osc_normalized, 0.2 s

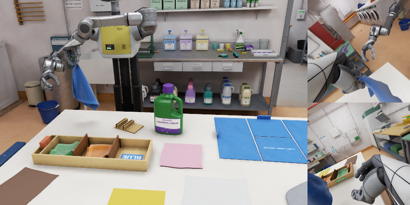R 507 -320 226, 39 78 -49, 90 -44 0, 32, tips 15 27 134, 25 75 135, 6 75 135, -11 75 131. L 579 -124 393, 0 0 -100, 7 100 0, 0, tips 17 -41 135, 26 -54 136, 7 -54 136, -11 -51 132. Base. Camera 1940 532 746, -91 -14 -40, -13 99 -4

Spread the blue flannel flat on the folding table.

[-0.052, -0.059, -0.064, 0.075, -0.026, -0.036, 0.39, 0.000, 0.000, 0.000, 0.000, 0.000, 0.000, 0.000, 0.000, 0.000, 0.000, 0.000, 0.000, 0.000, 0.000, 0.000, -0.002, 0.000, -0.119, 1.00, 0.000, 0.000, 0.000, 0.000, 0.000, 0.000, 0.000, 0.000, 0.000, 0.000, 0.000, 0.000, 0.000, 0.000, 0.000]
